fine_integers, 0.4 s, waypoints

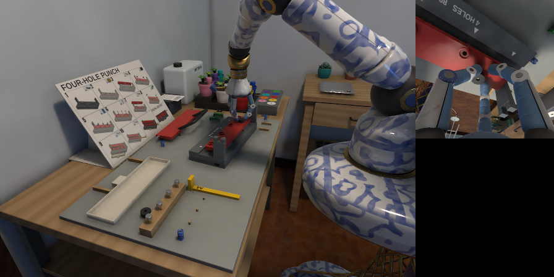R 475 -238 85, -1 -1 -100, -12 -99 1, 22, tips 0 -14 147, 13 8 147, -24 14 147. Base. Camera 262 648 453, 32 -83 -45, -94 -34 -3
47475,-23755,8520,31303,-1904,-77,2211,0,-1438,14663,1280,763,14685,-2409,1404,14701,0,0,0

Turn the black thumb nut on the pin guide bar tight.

47472,-23759,8515,31303,-1906,-77,1612,0,-1434,14684,506,301,14699,-2343,1293,14670,1,-3,0
